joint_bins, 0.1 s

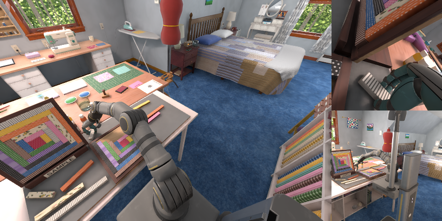R joints 14 63 26 55 11 44 -65, 653 76 25, 0 0 -100, 62 79 0, 20, tips 12 22 104, 20 55 105, 5 55 106. Torso joints 553. Base. Camera -3 99 670, 49 -52 -70, -73 -69 0

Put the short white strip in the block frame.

128 124 128 129 128 131 130 14 129 132 126 128 127 127 128 126 127 128 128 128 128
